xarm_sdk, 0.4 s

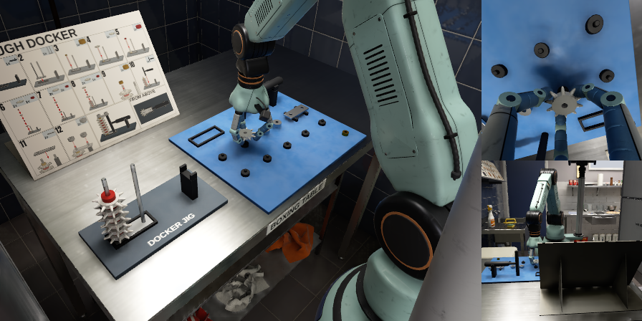R 442 -180 47, 0 0 -100, 85 52 0, 34, tips 0 -23 145, 23 11 146, -23 11 145. Base. Camera -14 423 598, 47 -60 -65, -76 -64 4
arm.set_servo_cartesian([441.7, -180.1, 46.8, 179.9, 0.3, 121.4])
arm.set_gripper_position(202)
arm.move_thumb(0.0, -23.2, 144.9)
arm.move_index(23.1, 11.3, 145.7)
arm.move_middle(-23.2, 11.3, 145.5)
base.move(0.0, 0.0, 0.0)

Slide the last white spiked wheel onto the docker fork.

arm.set_servo_cartesian([443.6, -100.7, 117.3, 180.0, 0.3, 121.5])
arm.set_gripper_position(113)
arm.move_thumb(0.0, -23.3, 144.8)
arm.move_index(18.6, 10.5, 144.3)
arm.move_middle(-19.2, 10.7, 144.7)
base.move(-0.1, 0.1, 0.0)
